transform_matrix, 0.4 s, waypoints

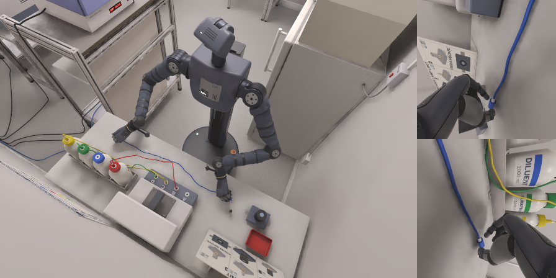R 484 -459 822, 1 -72 -69, 100 1 0, 13, tips 15 28 125, 15 68 125, 6 43 74, -10 41 66, -22 39 60. L 476 340 821, -5 71 -71, -100 -7 0, 12, tips 15 -27 125, 15 -65 126, 6 -44 74, -10 -40 66, -21 -40 59. Base. Camera 829 333 2060, -45 -20 -87, -48 88 5
right matrix: -0.008 1.000 0.006 0.484 0.694 0.010 -0.720 -0.459 -0.720 -0.002 -0.694 0.822; gripper: 0.013; thumb: 0.015 0.028 0.125; index: 0.015 0.068 0.125; middle: 0.006 0.043 0.074; ring: -0.010 0.041 0.066; little: -0.022 0.039 0.060
left matrix: 0.046 -0.998 -0.051 0.476 -0.704 -0.068 0.707 0.340 -0.709 0.003 -0.706 0.821; gripper: 0.012; thumb: 0.015 -0.027 0.125; index: 0.015 -0.065 0.126; middle: 0.006 -0.044 0.074; ring: -0.010 -0.040 0.066; little: -0.021 -0.040 0.059
base: 0.000 0.000 0.000

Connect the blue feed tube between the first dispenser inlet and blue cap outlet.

right matrix: -0.007 1.000 0.006 0.484 0.694 0.009 -0.720 -0.461 -0.720 -0.001 -0.694 0.814; gripper: 0.002; thumb: 0.015 0.036 0.125; index: 0.016 0.060 0.126; middle: 0.006 0.044 0.075; ring: -0.010 0.041 0.067; little: -0.022 0.039 0.059
left matrix: 0.046 -0.998 -0.049 0.477 -0.705 -0.068 0.706 0.339 -0.708 0.002 -0.706 0.813; gripper: 0.000; thumb: 0.015 -0.035 0.125; index: 0.016 -0.053 0.126; little: -0.022 -0.040 0.058
